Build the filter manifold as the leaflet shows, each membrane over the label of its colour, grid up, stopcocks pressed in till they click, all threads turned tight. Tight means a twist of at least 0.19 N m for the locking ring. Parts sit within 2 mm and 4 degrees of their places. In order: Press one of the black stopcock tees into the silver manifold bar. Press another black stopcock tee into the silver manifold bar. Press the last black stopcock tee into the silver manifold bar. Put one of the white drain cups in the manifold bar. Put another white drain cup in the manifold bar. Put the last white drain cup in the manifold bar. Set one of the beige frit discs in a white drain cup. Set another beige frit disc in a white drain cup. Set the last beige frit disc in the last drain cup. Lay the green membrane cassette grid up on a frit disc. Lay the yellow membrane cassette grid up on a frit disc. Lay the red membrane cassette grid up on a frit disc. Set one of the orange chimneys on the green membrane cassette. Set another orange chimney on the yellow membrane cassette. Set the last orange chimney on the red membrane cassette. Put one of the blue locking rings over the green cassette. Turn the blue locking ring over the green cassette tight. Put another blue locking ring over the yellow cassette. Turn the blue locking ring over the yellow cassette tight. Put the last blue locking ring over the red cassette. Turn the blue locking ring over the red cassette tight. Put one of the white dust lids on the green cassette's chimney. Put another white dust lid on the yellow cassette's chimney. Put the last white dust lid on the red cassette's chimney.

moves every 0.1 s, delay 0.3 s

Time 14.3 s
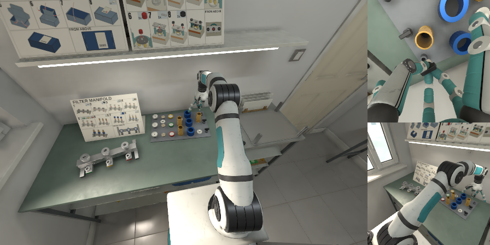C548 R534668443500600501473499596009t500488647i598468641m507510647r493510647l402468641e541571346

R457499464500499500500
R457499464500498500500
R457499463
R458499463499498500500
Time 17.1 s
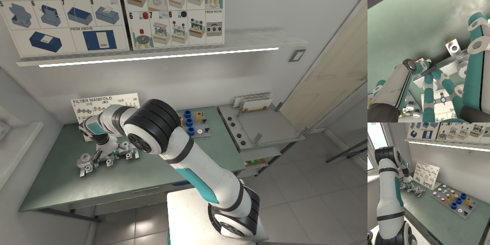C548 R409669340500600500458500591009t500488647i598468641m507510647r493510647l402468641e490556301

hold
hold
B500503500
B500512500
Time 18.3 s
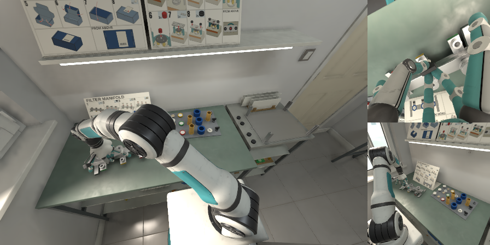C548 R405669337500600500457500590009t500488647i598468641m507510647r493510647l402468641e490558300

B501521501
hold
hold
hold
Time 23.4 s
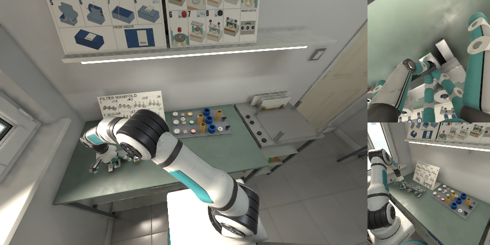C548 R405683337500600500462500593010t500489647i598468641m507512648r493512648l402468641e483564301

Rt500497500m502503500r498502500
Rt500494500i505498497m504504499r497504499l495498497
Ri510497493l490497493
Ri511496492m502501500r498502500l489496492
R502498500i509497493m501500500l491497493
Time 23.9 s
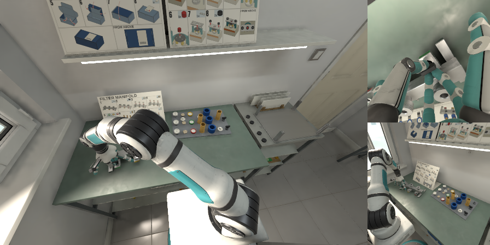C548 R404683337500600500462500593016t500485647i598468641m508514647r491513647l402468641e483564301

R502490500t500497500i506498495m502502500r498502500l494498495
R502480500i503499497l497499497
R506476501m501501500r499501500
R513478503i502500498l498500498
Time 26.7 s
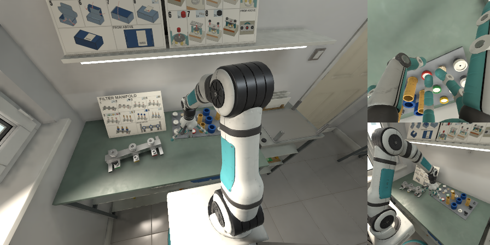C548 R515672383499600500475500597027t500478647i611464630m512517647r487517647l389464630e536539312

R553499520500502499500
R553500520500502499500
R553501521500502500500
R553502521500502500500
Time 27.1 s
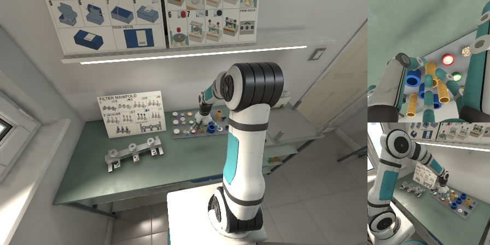C548 R541672394499600500477500597027t500478647i611464630m512517647r487517647l389464630e546542318

R553502520501502499500
R552501520501502499500
R548501519
R544501517500502499500
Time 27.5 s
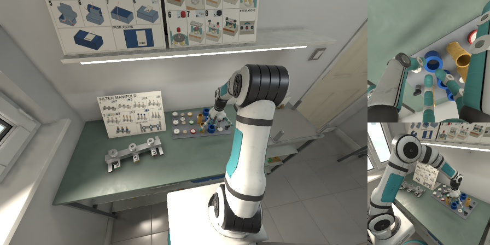C548 R561673402499600499480500598027t500478647i611464630m512517647r487517647l389464630e553546323

R534500513
R523500509
R511500504
hold
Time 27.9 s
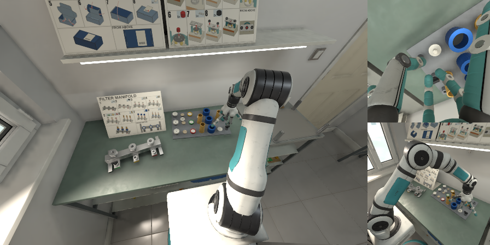C548 R582674410500600499483500598027t500478647i611464630m512517647r487517647l389464630e561552329

hold
hold
R500499499
R500500499
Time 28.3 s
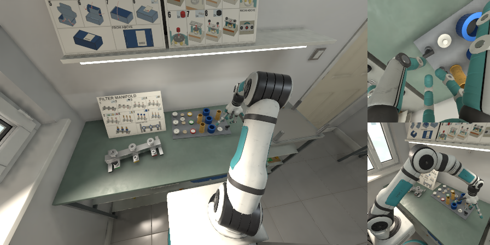C548 R588674413500600500483500599027t500478647i611464630m512517647r487517647l389464630e564555331

R500509498
R500519497501501500500
R500528497
R500531498
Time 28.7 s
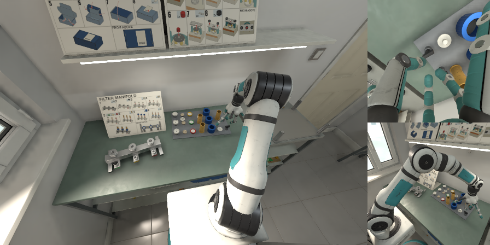C548 R588674413500600500483500599027t500478647i611464630m512517647r487517647l389464630e564555331

R500527498
R500518499
R500508499
R499502499
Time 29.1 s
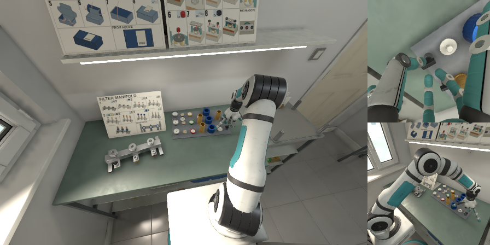C548 R588687412500600500484500599027t500478647i611464630m512517647r487517647l389464630e565559335

hold
R500499499t500502500i501500499m499499500r501498500l499500499
Rt500505500m497496500r503496500
Rt500505500r503496500
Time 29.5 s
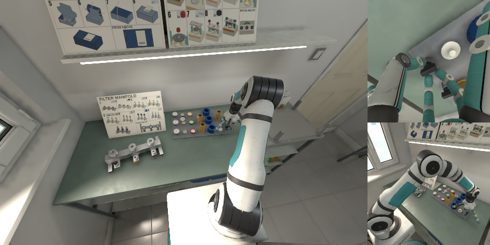C548 R588690412500600500484500599027t500478647i611464630m512517647r487517647l389464630e566562337

Rt500505500m497496500r503496500
Rt500505500m497495500r503496500
Rt500505500m497496500r503495500
Rt500505500m497495500r504495500
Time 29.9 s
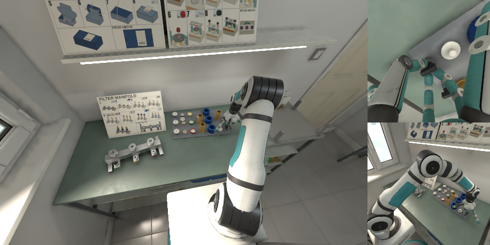C548 R588690412500600500484500599018t500483647i610464632m510514647r490514647l390464632e566562337

Rt500501499r504495499
Rt500504498m498497498r502497498
Rt500506496i499500501m497496496r502496496l501500501
Ri497501502r502497497l503501503
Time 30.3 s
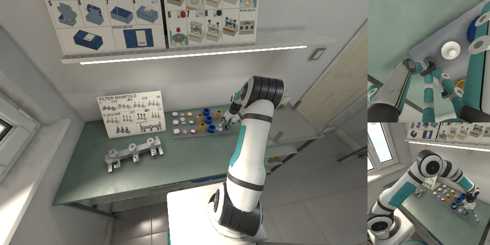C548 R588690412500600501484499599010t500487648i610464632m508511648r492510648l390464632e566562337

Rt500505497i496501503m498497498l504501503
Ri497501503l504501503
Ri494502505l503501502
Rm498496498l505502503
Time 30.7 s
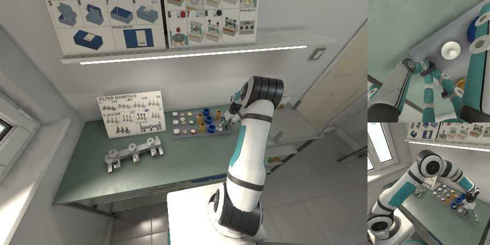C548 R588690412500600500484500599009t500488647i608465634m507510647r493510647l392465633e566562337

R500497499i497501502l505502503
R500490499i500500499l506502504
R499482499
R496476497i498501501
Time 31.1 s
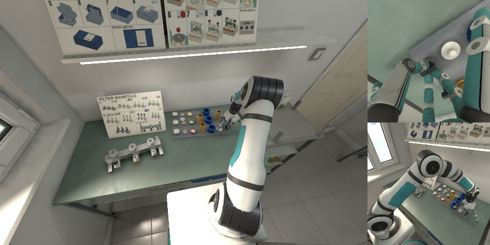C548 R588690412500600500484500599009t500488646i602467638m507510647r493510647l398467637e566562337

R491475495i496501503
R480480491500499501500
R468486486
R458489482500498500500
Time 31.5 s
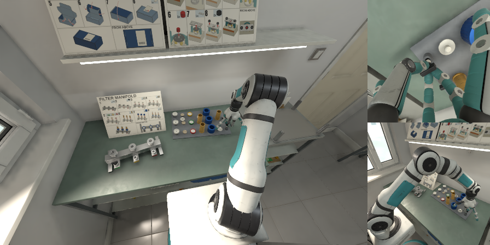C548 R586681411500600501484499599009t500488647i600467639m507510647r493510647l402468641e564556333

R452490479500498500500
R449492478500498500500
R448494478499497500500
R448496478
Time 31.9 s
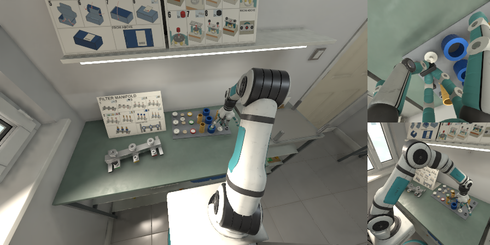C548 R569676405500600501482499598009t500488646i598468641m507510647r493510647l402468641e556549326

R449497478500498501500
R450497478500498501500
R449497478500497501500
R449497478
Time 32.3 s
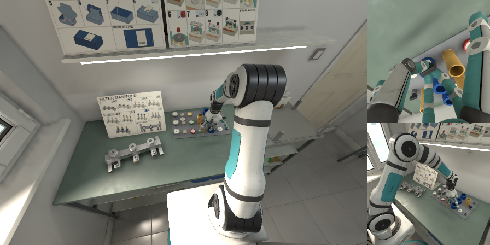C548 R550675396501600500479500598009t500488646i598468641m507510647r493510647l402468641e549544321

R449497478500498500500
R450497478499497500500
R449497479499497501500
R450497479500498501500r501496498
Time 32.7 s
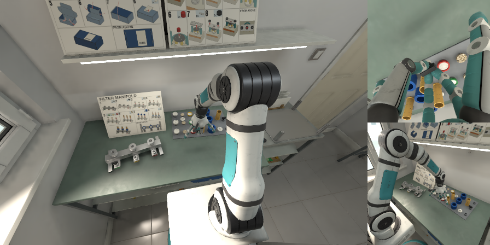C548 R524674386501600501475499597009t500488646i598468641m507510647r493510647l402468641e538540314

R450497478500498501500
R450497478500498501500
R450497479500498501500
R449497479500497501500
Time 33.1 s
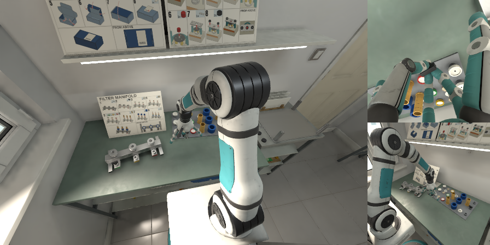C548 R505673378501600501472500596009t500488647i598468641m507510647r492510647l402468641e533539310

R449497478500497501500
R450497478499498501500
R450497479499498501500
R450497479500498501500
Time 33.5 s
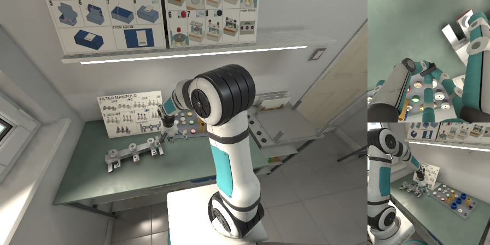C548 R482672369501600501468499595009t500488647i598468641m507510647r492510647l402468641e525539307

R450497478500497501500
R450497478
R450497479500498501500
R453497480500498500500
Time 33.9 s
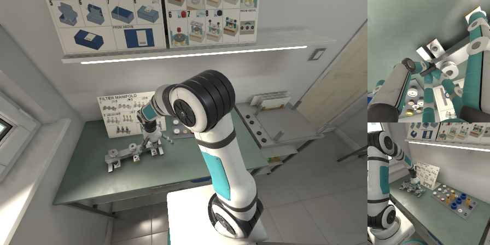C548 R458671358500600501465500594009t500488647i598468641m507510647r492510647l402468641e513542304

R458497481500498500500
R468497485500498501500
R479498490
R491498495
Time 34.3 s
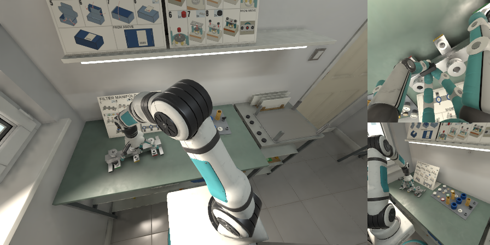C548 R439670351501600501463500593009t500488647i598468641m507510647r492510647l402468641e506545303

R498499498
hold
Rm499496498
R501500500
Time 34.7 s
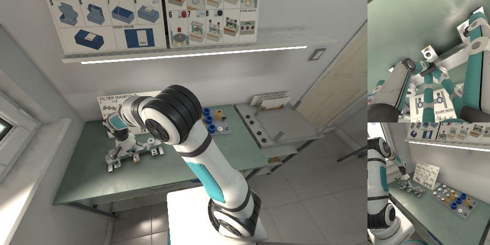C548 R431670347500600501461500592009t500488647i598468641m507510647r492510647l402468641e501548302

R501508500
R502516499499500500500
R502517499
R501514499
R501511499
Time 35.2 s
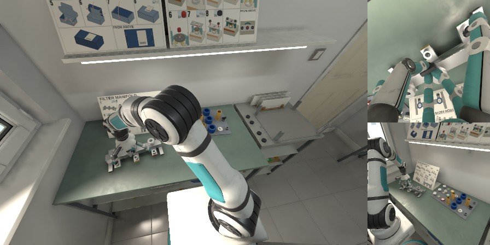C548 R431672348500600500461500592009t500488647i598468641m507510647r492510647l402468641e499549303

R502509499
R501508500
R501509499
R501509499
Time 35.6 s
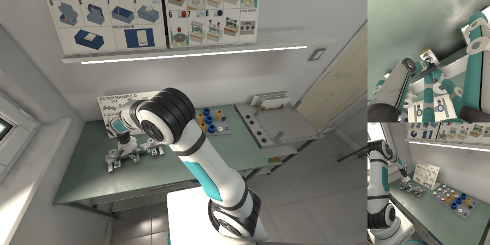C548 R431678347500600500461500592009t500488647i598468641m507510647r492510647l402468641e498551304

R501507499
hold
hold
R501498498
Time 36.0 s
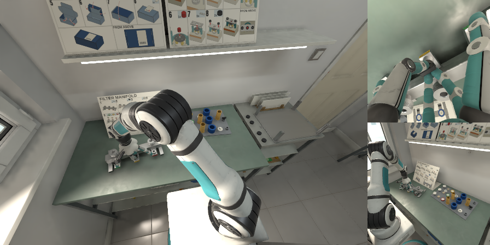C548 R431683348500600500461500592009t500488647i598468641m507510647r492510647l402468641e496554305

hold
hold
R501503499
R501507499
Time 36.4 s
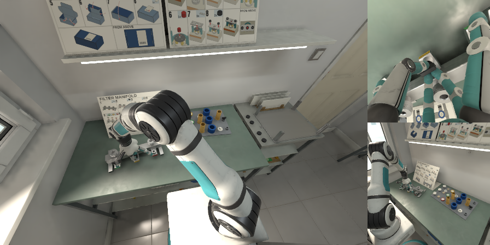C548 R431683348500600500461500592009t500488646i598468641m507510647r492510647l402468641e496554305

R501509499
R501512499
R501514499m498497498r503497498
R501517498
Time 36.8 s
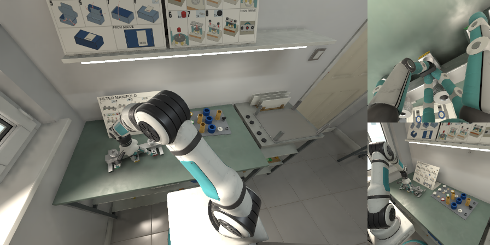C548 R431684348500600500461500592008t500488646i598468641m507510646r492510647l402468641e495554306

R501520498
R501522499
R501522499
hold
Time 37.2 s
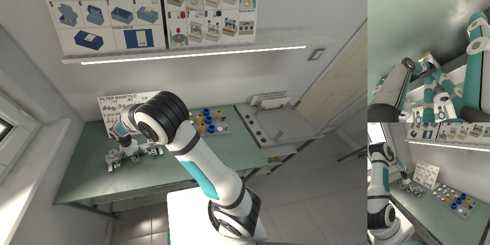C548 R430685348500600500461500592008t500489645i598468641m506511646r492510646l402468641e493555307

R501516499
R501509499
R501503499
R501497499
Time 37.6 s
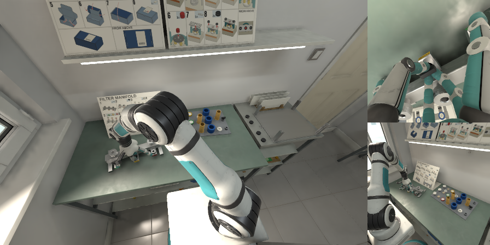C548 R429685349499600500461500592008t500490644i598468641m506511646r492511646l402468641e493555307

R501495499
R501494499
hold
hold
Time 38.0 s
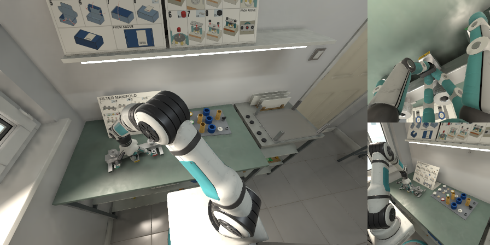C548 R431684348500600500461501592009t500489646i598468641m506511646r492511647l402468641e495554306

hold
Rm499497498r501497498
Rt500501499m500499499r500499499
Rt500499500m500501500r500501500
